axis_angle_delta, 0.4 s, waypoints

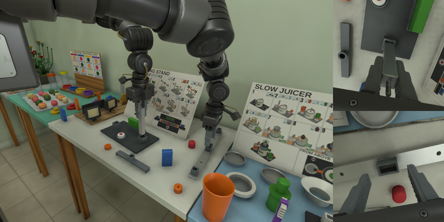R 635 -254 63, 0 0 -100, -94 -34 0, 58. L 448 -36 145, 0 1 -100, 98 18 0, 19. Base. Camera 109 -587 448, 60 69 -41, 76 -65 2

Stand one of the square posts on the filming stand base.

right position: 0.0 0.0 0.0
left position: 0.0 0.0 -0.3; gripper: 1.4
base: 0.0 0.0 0.0
